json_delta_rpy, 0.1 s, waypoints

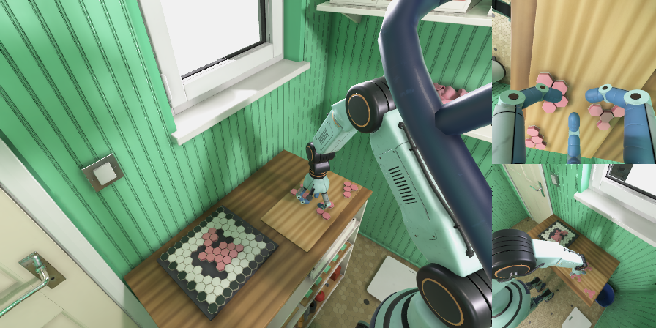R 422 -225 53, -1 1 -100, 98 -22 -1, 38, tips 0 -27 132, 23 13 133, -23 14 132. Base. Camera 79 403 872, 57 -50 -65, -71 -69 -9

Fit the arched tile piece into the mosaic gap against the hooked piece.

{"arm": {"position": {"x": -8.9, "y": -18.3, "z": -4.1}, "rotation": {"roll": -0.4, "pitch": 0.1, "yaw": 0.5}, "thumb": {"thumb_x": 0.0, "thumb_y": 0.1, "thumb_z": 0.0}, "index": {"index_x": 0.8, "index_y": -0.5, "index_z": 0.0}, "middle": {"middle_x": 0.0, "middle_y": 0.1, "middle_z": 0.0}}, "base": {"forward": -0.8, "left": -0.2, "turn_left": 0.0}}
